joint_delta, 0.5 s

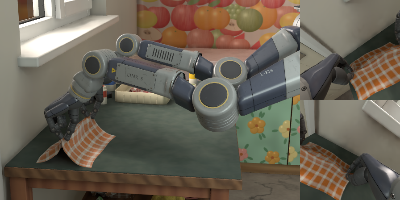R joints -25 69 49 47 -37 -66 -2, 727 -107 850, 1 13 -99, 100 -9 0, 0, tips 15 38 124, 17 53 124, 7 45 63, -10 43 56, -22 42 51. L joints 6 72 -46 37 40 -61 18, 744 90 849, -1 -13 -99, -100 8 0, 0, tips 16 -42 123, 16 -57 124, 6 -45 63, -10 -43 56, -22 -42 51. Torso joints 480. Base. Camera 373 1273 1278, 12 -96 -26, -99 -13 0

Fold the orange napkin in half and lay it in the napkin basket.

R502507497499498494501501t501514495i502488495m500500500r500500500l500500500 L500504502503501493500500t501488495i502513495m500500500r500500500l500500500 B500500500
